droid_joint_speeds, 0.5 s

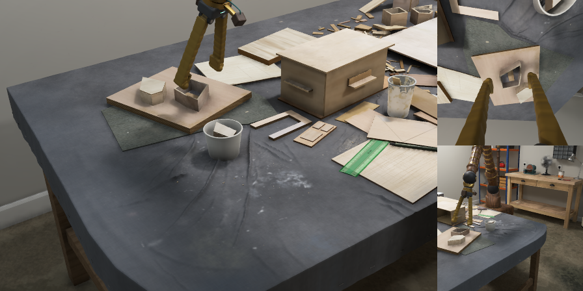R joints 59 33 98 -13 30 25, 486 -858 874, 7 -34 -94, 96 26 -2, 109. Camera 1155 338 1470, -44 -74 -51, -84 54 -5

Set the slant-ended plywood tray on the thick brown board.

[-0.01, -0.19, 0.14, 0.03, 0.05, -0.02, 0.00]
